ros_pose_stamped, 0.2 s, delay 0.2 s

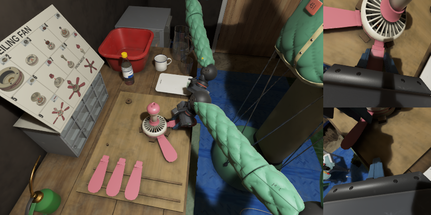R 549 -30 27, 52 48 -70, 68 -73 0, 0. L 644 86 47, 46 -13 -88, 5 -98 17, 40. Camera 745 593 792, -5 -63 -77, -100 9 -1
right_pose: {position: {x: 0.5488, y: -0.0297, z: 0.0274}, orientation: {x: -0.859, y: -0.338, z: -0.358, w: 0.139}}
right_gripper: {position: 0.0000}
left_pose: {position: {x: 0.6441, y: 0.0863, z: 0.0469}, orientation: {x: 0.969, y: 0.046, z: 0.232, w: 0.077}}
left_gripper: {position: 0.0401}

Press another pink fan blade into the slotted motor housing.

right_pose: {position: {x: 0.5490, y: -0.0300, z: 0.0141}, orientation: {x: -0.864, y: -0.339, z: -0.347, w: 0.135}}
left_pose: {position: {x: 0.6513, y: 0.0865, z: 0.0462}, orientation: {x: 0.966, y: 0.050, z: 0.240, w: 0.081}}
left_gripper: {position: 0.0011}
